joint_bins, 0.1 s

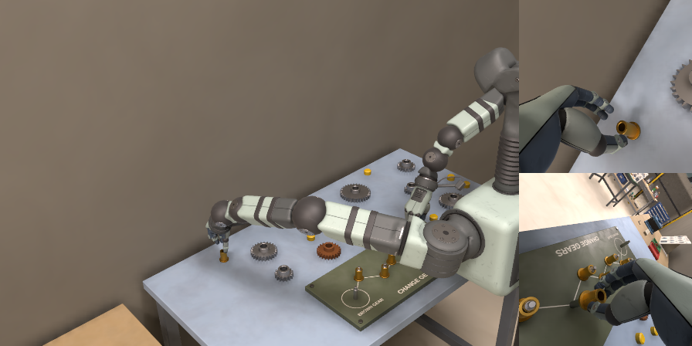R joints 122 39 53 131 24 -15 -96, 330 -48 87, 0 1 -100, -17 98 1, 13, tips 13 25 104, 20 52 105, 5 49 105, -8 36 47. L joints 102 31 29 40 9 -35 -56, 693 379 56, 0 -1 -100, -96 28 0, 34, tips 13 -16 105, 20 -63 106, 5 -63 105, -8 -34 55. Torso joints 729. Base. Camera -586 1197 1209, 68 -52 -52, -63 -77 -6

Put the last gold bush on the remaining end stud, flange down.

125 127 127 128 127 131 126 1 128 128 128 128 128 128 128 128 128 128 128 128 128 128 128 128 128 128 128 109 128 128 128 128 128 128 128 128 128 128 128 128 128 128 128 128
